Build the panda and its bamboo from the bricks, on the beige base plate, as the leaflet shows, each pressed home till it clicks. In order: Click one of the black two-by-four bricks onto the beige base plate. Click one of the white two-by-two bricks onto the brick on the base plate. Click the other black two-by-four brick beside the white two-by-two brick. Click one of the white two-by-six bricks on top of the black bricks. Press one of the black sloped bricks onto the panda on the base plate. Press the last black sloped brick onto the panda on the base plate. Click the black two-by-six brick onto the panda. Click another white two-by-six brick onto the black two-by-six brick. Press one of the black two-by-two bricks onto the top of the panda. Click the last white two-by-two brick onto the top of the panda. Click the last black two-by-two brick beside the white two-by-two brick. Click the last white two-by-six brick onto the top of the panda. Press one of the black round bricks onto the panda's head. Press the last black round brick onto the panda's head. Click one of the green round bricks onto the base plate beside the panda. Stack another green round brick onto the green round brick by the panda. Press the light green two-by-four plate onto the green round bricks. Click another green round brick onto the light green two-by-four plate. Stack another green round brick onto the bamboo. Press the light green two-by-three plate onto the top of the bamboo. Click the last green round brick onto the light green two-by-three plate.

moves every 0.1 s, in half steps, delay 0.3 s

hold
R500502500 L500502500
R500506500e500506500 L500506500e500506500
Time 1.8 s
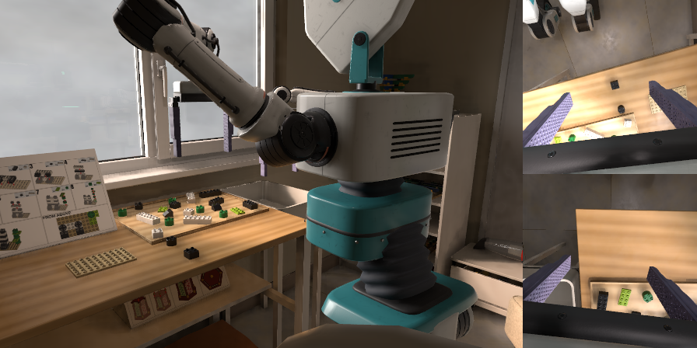C513 R519571573500600500417500444128e593513569 L464539486500600500417500444128e454472412

R500508500e500510500 L500510500e500510500
hold
R500500500
L500498500
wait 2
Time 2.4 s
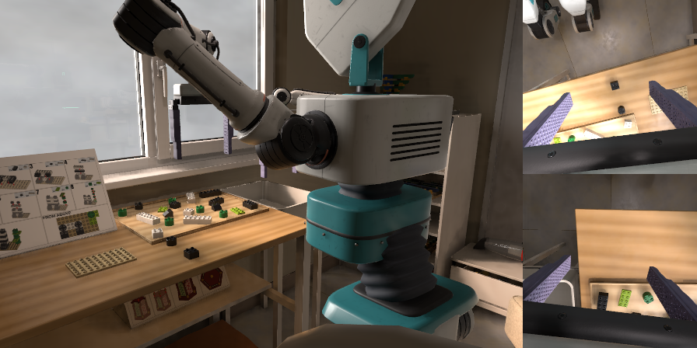C513 R519572574500600500417500444128e593515569 L464540486500600500417500444128e454473412

B500500498
B500500490
B500500477
B500500462
R502500502 L502500502 B500500449
R502500502 B500500439
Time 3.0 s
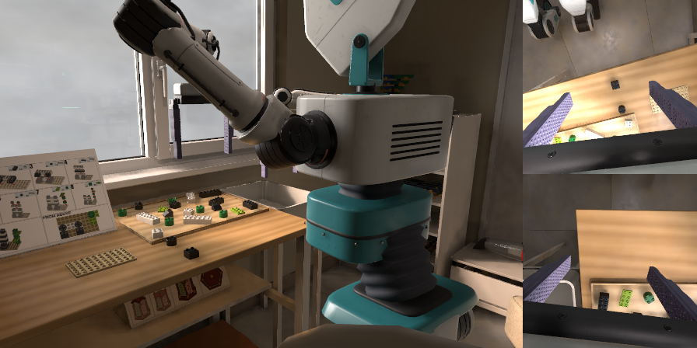C513 R521572574500600500416500446128e597515568 L465540488500600500416500446128e453473416

R502500502 L500500502 B500500432
L500500502 B500500428
B500500428
B500500430
B500500436
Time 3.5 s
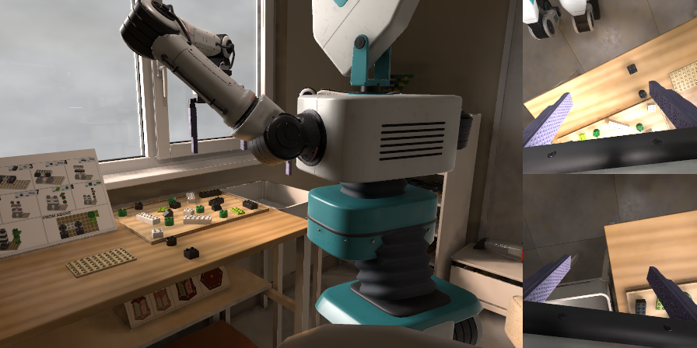C513 R550572582500600500406500465128e624515558 L476540510500600500406500465128e448473444

B500500445
B500500457
B500500470
R498500498 L498500498 B500500485
R496500501 B500500498
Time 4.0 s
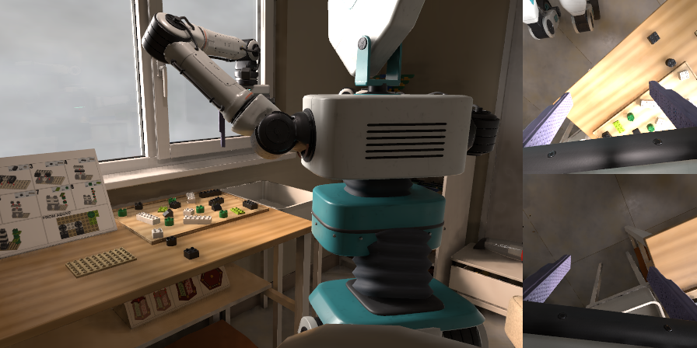C513 R582572582500600500401500488128e647515543 L493540530500600500401500488128e450473471

L498500498 B501500507
B502500513
B503500519
B504500525
L498500498 B505500531
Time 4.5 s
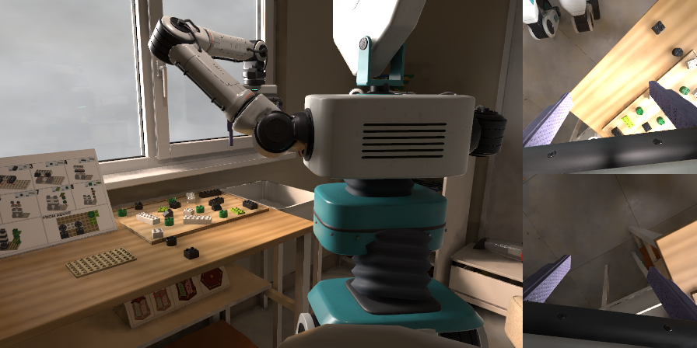C513 R585572582500600500400500491128e647515543 L495540532500600500400500491128e450473472

R498500500 B506500537
B507500542
B508501548
B508501553
R498500498 B509500558
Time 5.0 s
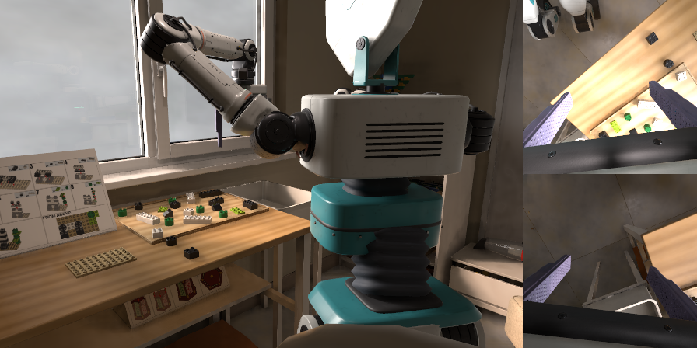C513 R569572586500600500402500480128e634515555 L486540526500600500402500480128e448473459

B510500562
L500500500 B511501566
B511501570
B511501574
B512501577
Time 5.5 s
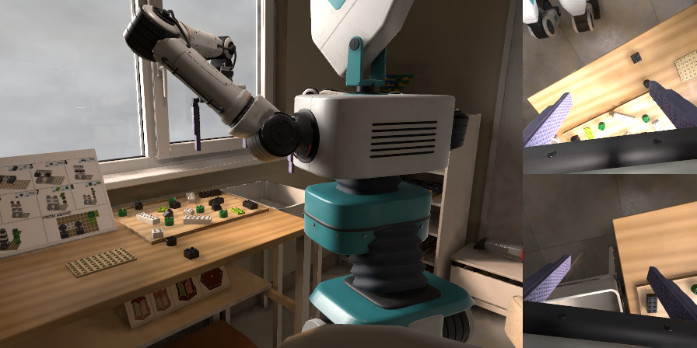C513 R539572588500600500409500459128e608515572 L470540511500600500409500459128e447473437

B513501579
R498500500 B513501581
B513501583
B513501584
L500500498 B513501584
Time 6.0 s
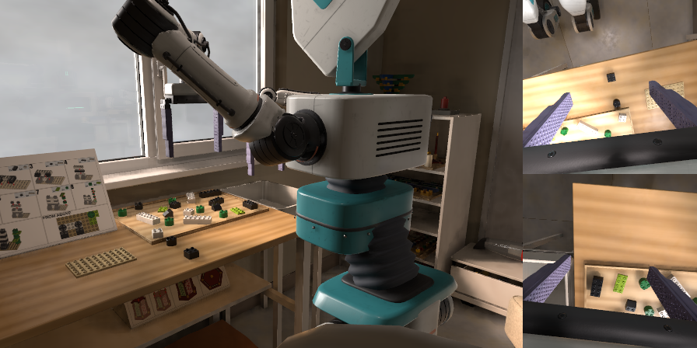C513 R499572580500600500424500435128e569515584 L455540487500600500424500435128e455473409

B513501584
B513501584
B513501584
B513501583
B513501581
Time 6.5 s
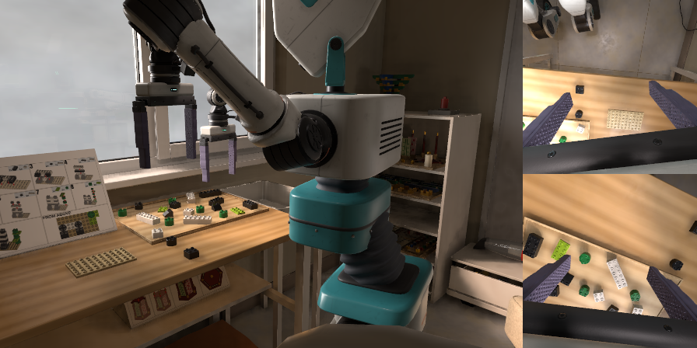C513 R459572558500600500449500414128e524515585 L447540456500600500449500414128e472473382

B512501578
B512501576
B512501573
B511500570
L500500502 B510500566
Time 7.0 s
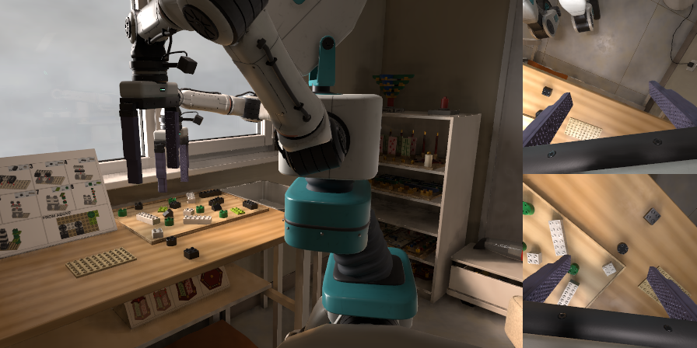C513 R430572527500600500477500403128e484515572 L449540426500600500477500403128e495473363

B509501561
B509501556
R500500500 B508500552
R500500502 B508500547
B507500542
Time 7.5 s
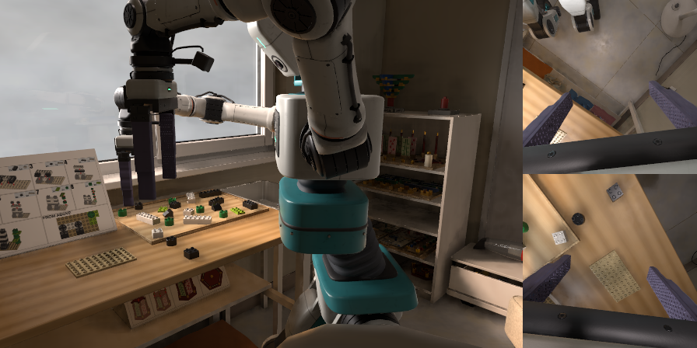C513 R414572495500600500502500400128e456515553 L458540403500600500502500400128e517473353

L498500500 B506500536
B504500530
R500500502 B503500524
B503500518
R500500502 B502500511
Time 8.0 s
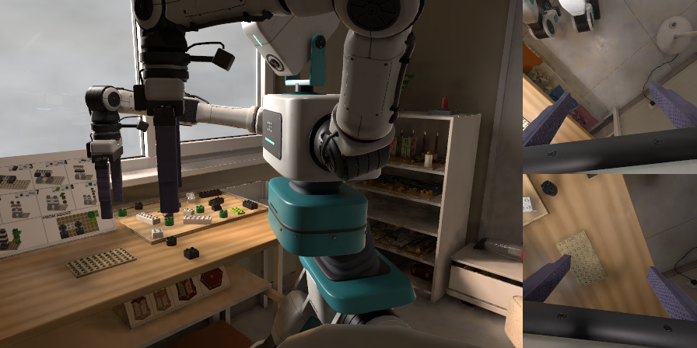C513 R408572474500600500519500402128e441515539 L466540389500600500518500402128e531473350

B501500505
L500500502
hold
hold
hold
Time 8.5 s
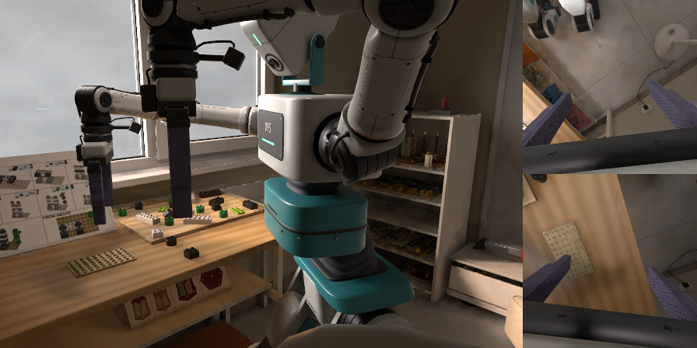C513 R407572467500600500523500403128e437515535 L469540386500600500523500403128e535473350

R507504521500496500460
R515508544500494500460
R521510570500490500460
R526514587500486500500
R532516598500486498500
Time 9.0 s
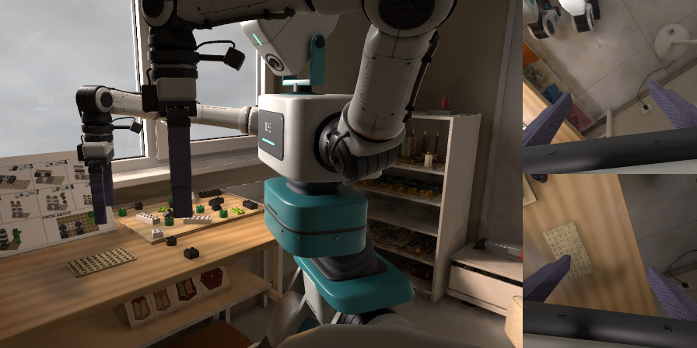C513 R408573470500600500525500403128e438516540 L469540386500600500523500403128e535473350

R534516602502486498460
R532516602502486498460e547504590
R532518602502484498460
R532516602502484498460
R532516602502486498460
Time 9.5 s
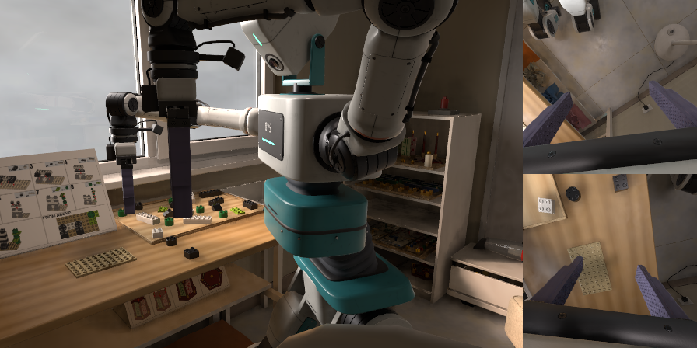C513 R415577495499600500537500407088e448519566 L469540386500600500523500403128e535473350

R532516602502486500481
R532518602500486500500
R534518600500486498500
R534518600502486498500
R532516600502486500500
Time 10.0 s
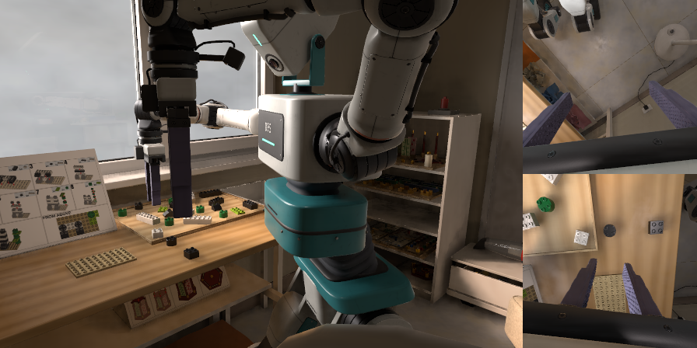C513 R424581523499600500550500413044e468522588 L469540386500600500523500403128e535473350

R532516602502484500500
R532516602502484500500
R532516600502486500500
R532518600502486498500
R530518603500486500500e579500512
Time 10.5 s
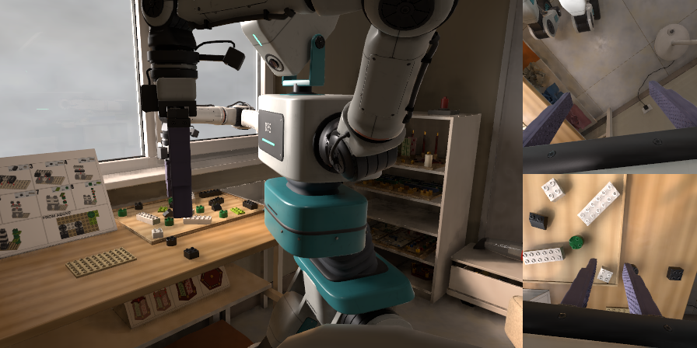C513 R433586551500600500562500421044e493523600 L469540386500600500523500403128e535473350

R532520602500486500500e576502508
R532518600502486500500e569500503
R532518600502484500500e561500501
R532522602502484500500
R530522601500486500500
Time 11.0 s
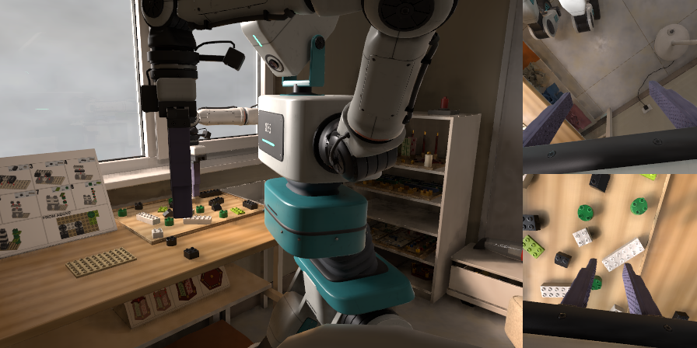C513 R442591578500600499572499430044e515523603 L469540386500600500523500403128e535473350

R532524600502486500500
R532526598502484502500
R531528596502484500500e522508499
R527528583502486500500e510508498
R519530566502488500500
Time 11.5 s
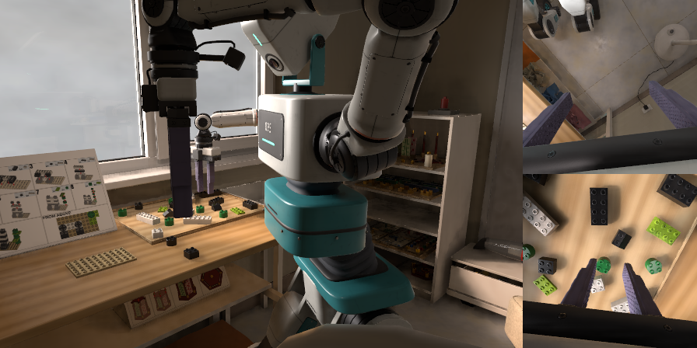C513 R451597606500600500581500441044e526522602 L469540386500600500523500403128e535473350

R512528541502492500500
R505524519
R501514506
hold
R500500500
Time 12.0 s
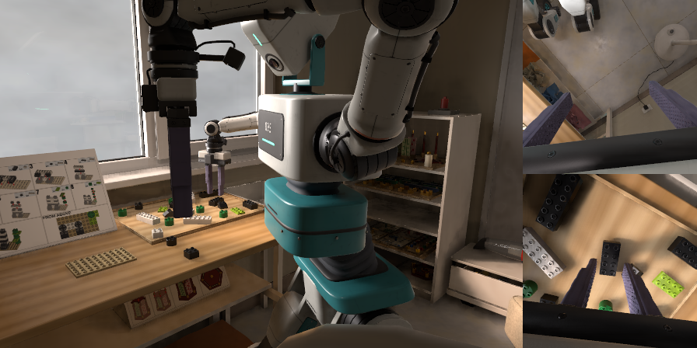C513 R457605623501600500587499450044e527523602 L469540386500600500523500403128e535473350

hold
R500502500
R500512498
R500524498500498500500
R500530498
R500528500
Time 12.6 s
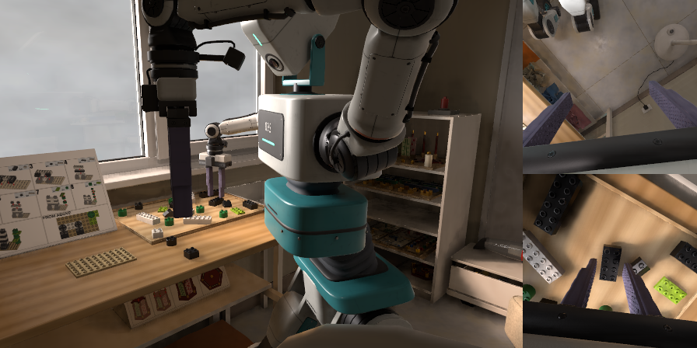C513 R457606624500600500587500450044e527523602 L469540386500600500523500403128e535473350

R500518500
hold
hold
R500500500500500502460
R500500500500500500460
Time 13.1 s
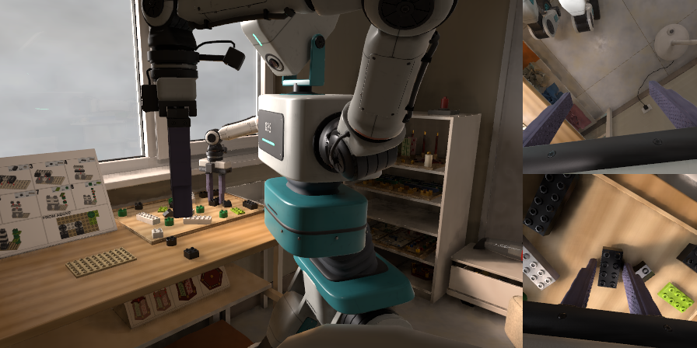C513 R457613623500600500587500451044e525523602 L469540386500600500523500403128e535473350

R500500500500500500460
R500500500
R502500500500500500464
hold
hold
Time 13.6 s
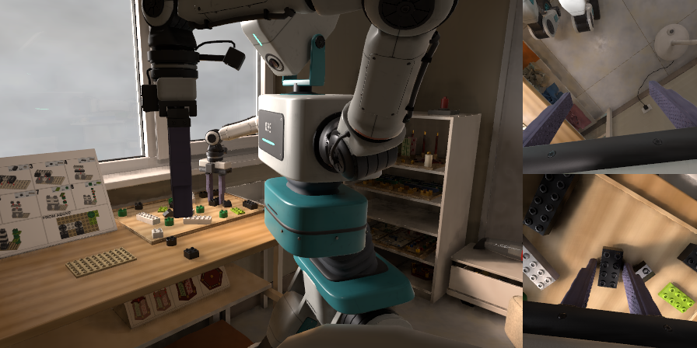C513 R457613623500600500587500451031e526523602 L469540386500600500523500403128e535473350

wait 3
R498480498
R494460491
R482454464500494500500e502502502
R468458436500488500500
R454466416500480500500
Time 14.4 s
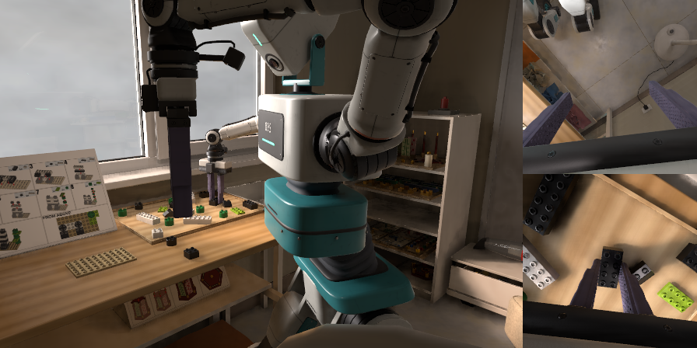C513 R456610623500600500587500451031e527523602 L469540386500600500523500403128e535473350

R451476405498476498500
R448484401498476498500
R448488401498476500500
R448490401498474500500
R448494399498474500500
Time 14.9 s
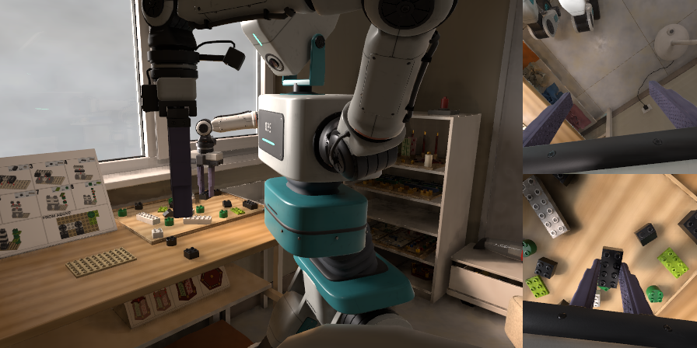C513 R446600603500600500594500465031e519523603 L469540386500600500523500403128e535473350

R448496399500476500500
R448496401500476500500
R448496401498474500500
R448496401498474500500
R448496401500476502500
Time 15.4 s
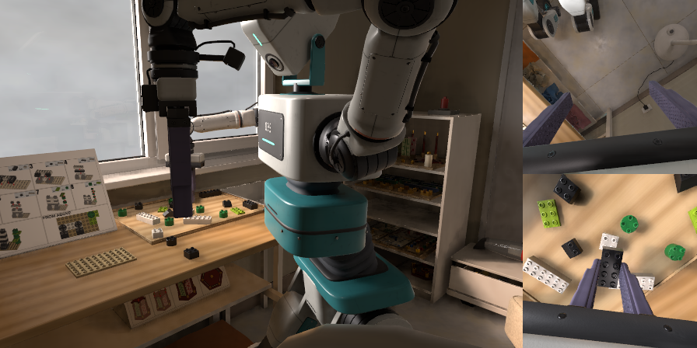C513 R432598576500600501599500488031e499523602 L469540386500600500523500403128e535473350

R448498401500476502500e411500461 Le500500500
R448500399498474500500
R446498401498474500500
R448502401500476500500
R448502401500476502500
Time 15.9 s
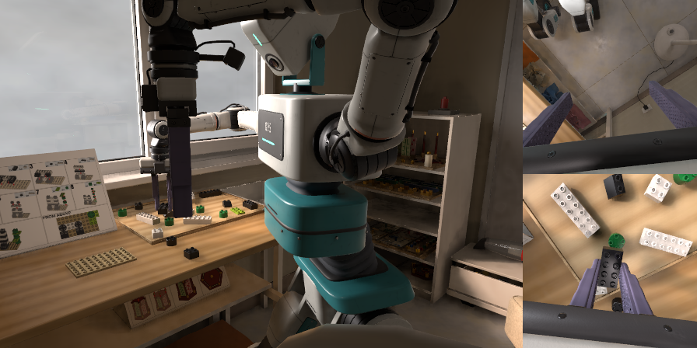C513 R417598548500600501599500512031e474524592 L469540386500600500523500403128e535473350

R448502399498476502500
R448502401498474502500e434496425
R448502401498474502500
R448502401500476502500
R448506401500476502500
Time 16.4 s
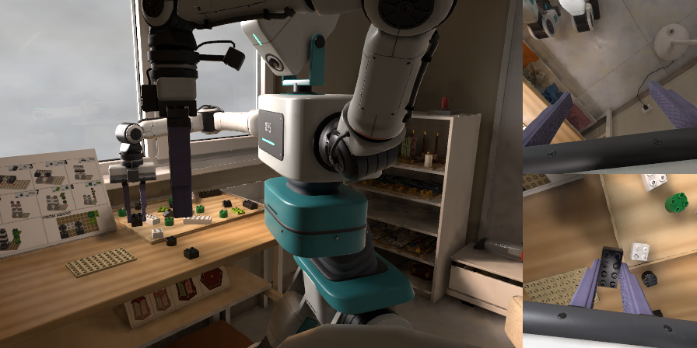C513 R403598521501600500594499535031e452525573 L469540386500600500523500403128e535473350

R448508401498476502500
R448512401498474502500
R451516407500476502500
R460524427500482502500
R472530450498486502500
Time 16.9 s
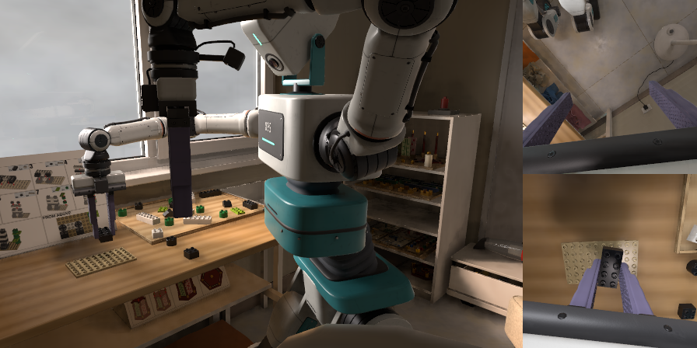C513 R389600494501600500583499556031e439527545 L469540386500600500523500403128e535473350

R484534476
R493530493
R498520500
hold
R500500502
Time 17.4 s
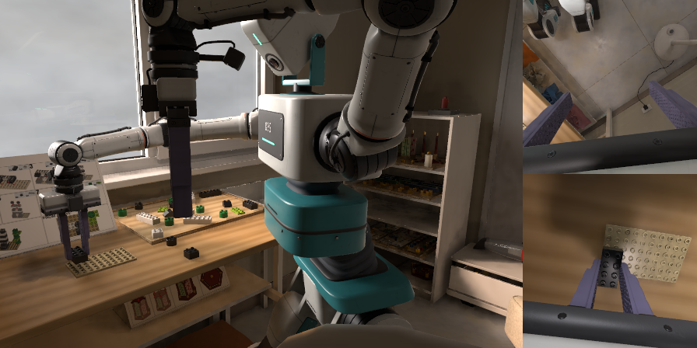C513 R381607479500600500575500566031e437531529 L469540386500600500523500403128e535473350

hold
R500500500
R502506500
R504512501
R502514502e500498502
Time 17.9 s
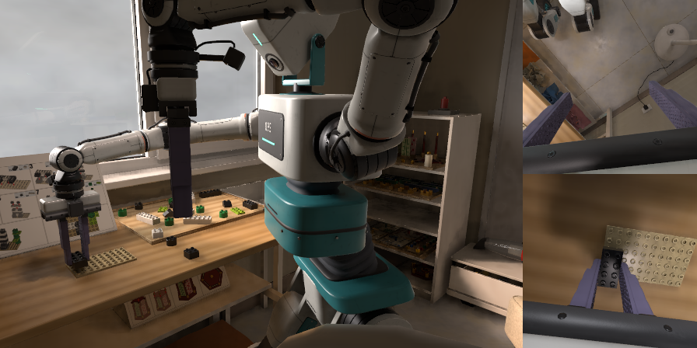C513 R381609479500600500575500566031e437532529 L469540386500600500523500403128e535473350

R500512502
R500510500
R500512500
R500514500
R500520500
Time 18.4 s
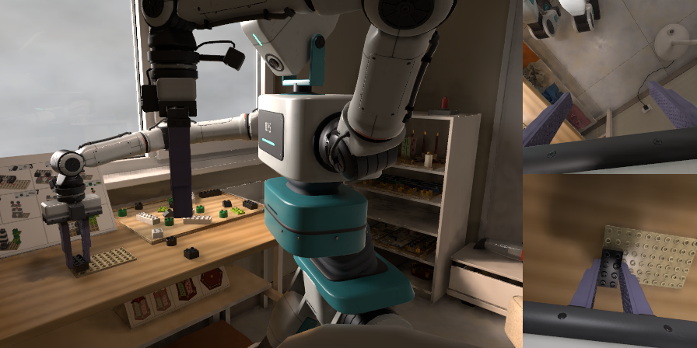C513 R382611480500600500575500566031e437532529 L469540386500600500523500403128e535473350

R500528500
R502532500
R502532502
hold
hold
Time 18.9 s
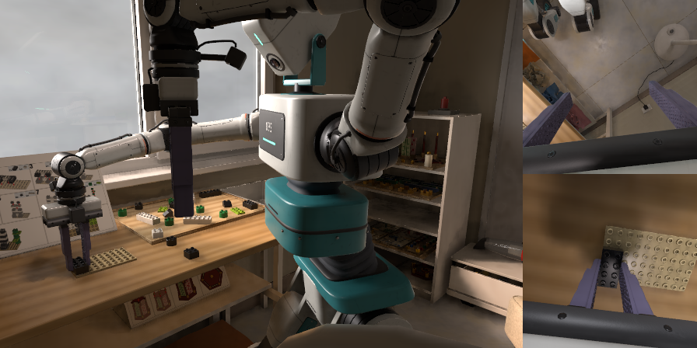C513 R381613479500600500575500566031e437534528 L469540386500600500523500403128e535473350

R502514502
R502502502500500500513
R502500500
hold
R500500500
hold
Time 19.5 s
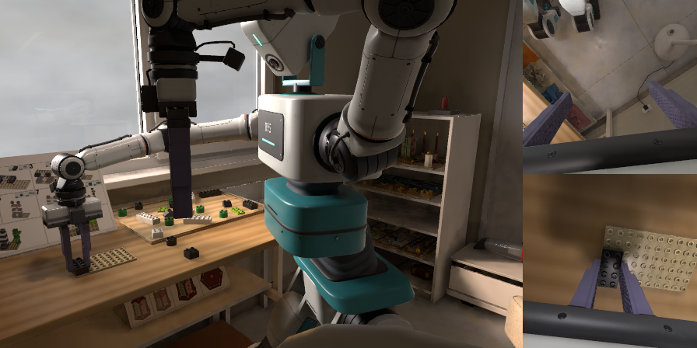C513 R382613479500600500575501566031e437533529 L469540386500600500523500403128e535473350

hold
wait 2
R500482502
R503466506
R512462526500506500500
R525468553500514500500
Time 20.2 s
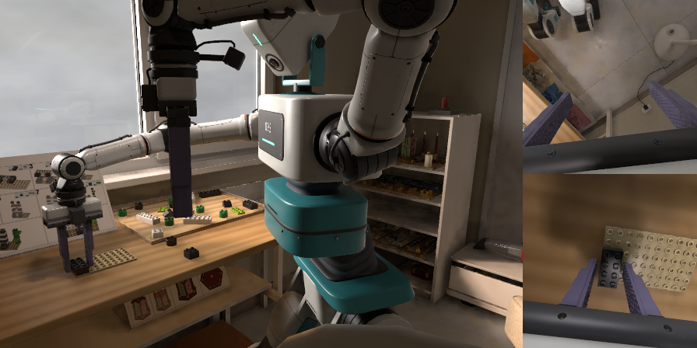C513 R382612480500600500575500566044e437533530 L469540386500600500523500403128e535473350

R536474575500520498500
R542480588500524498500e524484600
R546484596500524498500e535484604
R548488598500524498500e542486601
R548492598502524498500
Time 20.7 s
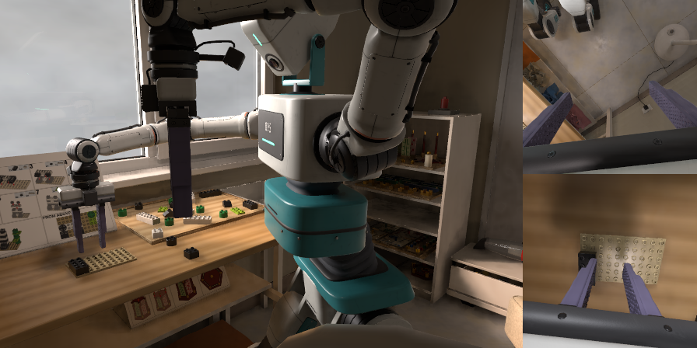C513 R389604495499600500583501555044e440528550 L469540386500600500523500403128e535473350

R548494598502524498500
R546494598500524498500
R548494598500524498500
R548496598500524498500
R546496598502526498500
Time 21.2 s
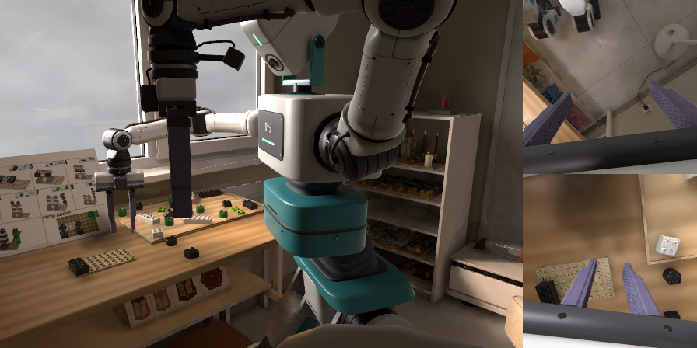C513 R402601521499600500594501535044e454526575 L469540386500600500523500403128e535473350

R546498596502526498500
R548498596500524498500
R548500598500524498500
R546500598502524498500
R546500596502524498500
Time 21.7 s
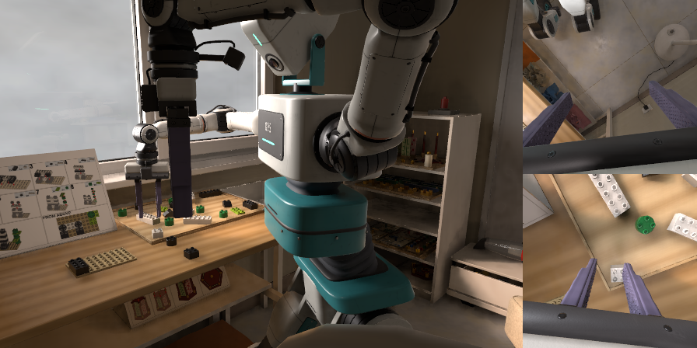C513 R414600548499600500599501512044e475525593 L469540386500600500523500403128e535473350

R546502596500524500500
R546506596500524500500
R545510592500522498500
R539514581502522498500e556502509 Le500500500
R533518568502520500500
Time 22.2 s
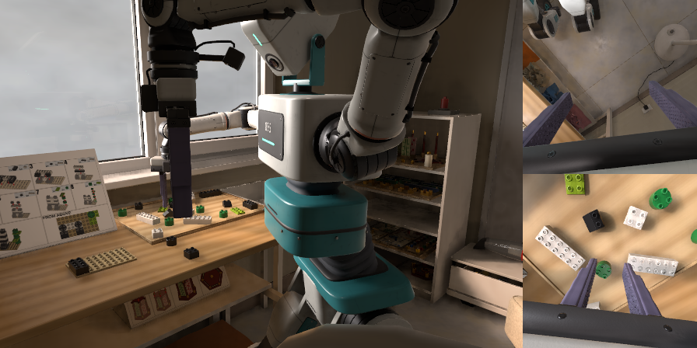C513 R427600574500600500599500489044e497523601 L469540386500600500523500403128e535473350

R519522542500514500500
R509524519
R503514506502502500500
hold
R500500500
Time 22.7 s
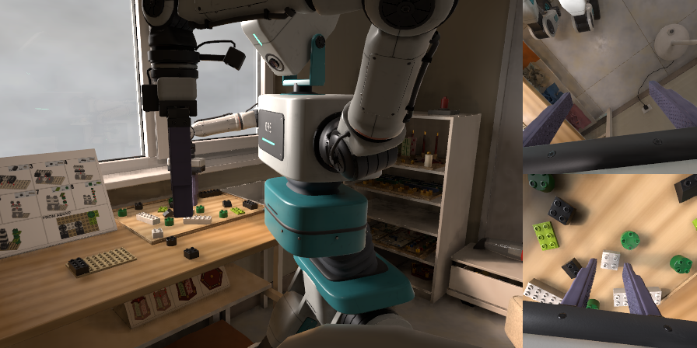C513 R434605589500600499597500475044e507523603 L469540386500600500523500403128e535473350

hold
R500502500
R500512500
R500522500
R500528498
R500528500
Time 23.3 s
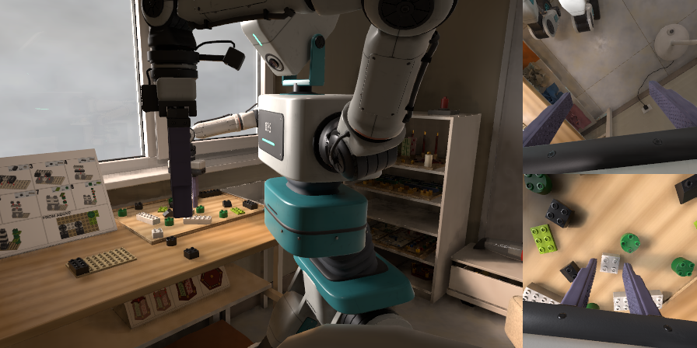C513 R434607589500600500597500474044e506523603 L469540386500600500523500403128e535473350

R500520500
hold
hold
R500498500500500500460
R500498500500500500460
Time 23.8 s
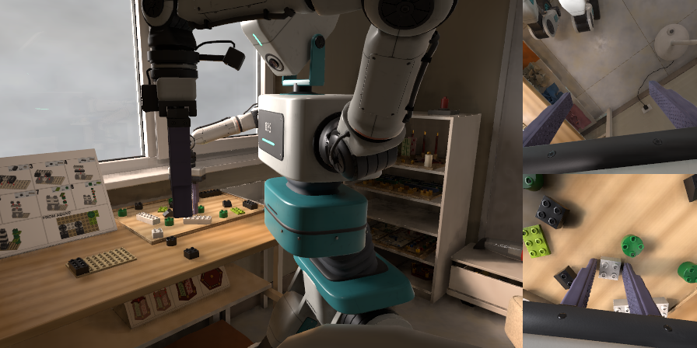C513 R434613589500600500597500474044e505523603 L469540386500600500523500403128e535473350

R500500500500500500460
R500500500500500500467
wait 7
R498482498
R494466491
R485464466500506500500
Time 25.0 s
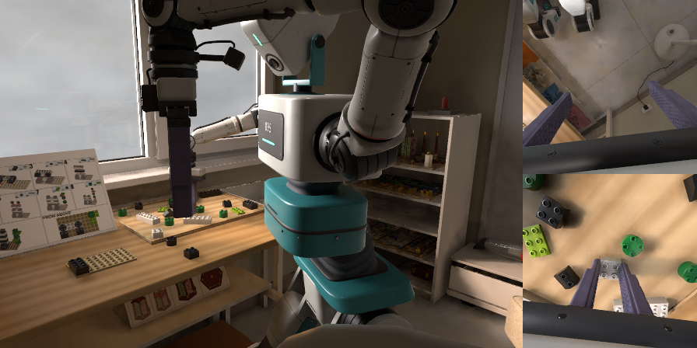C513 R434612589500600500597500474031e505523603 L469540386500600500523500403128e535473350

R470468438500512500500
R459476417500514500500
R455482406500516500500
R452486400500516500500
R452490398498516500500
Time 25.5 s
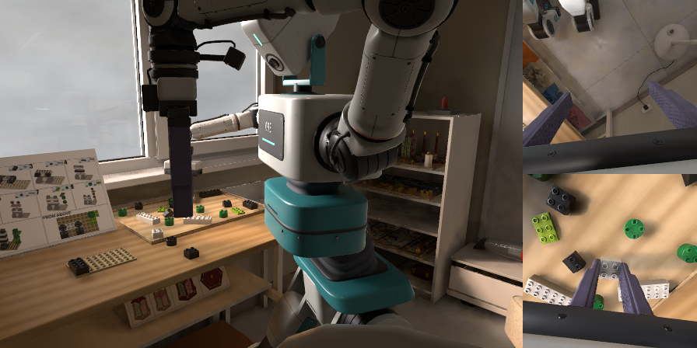C513 R430604580500600500595500469031e498524602 L469540386500600500523500403128e535473350

R452492400498516500500
R452494400498516500500e415500459
R452494398500516500500e416496453
R450494399500518500500
R452496400500518500500
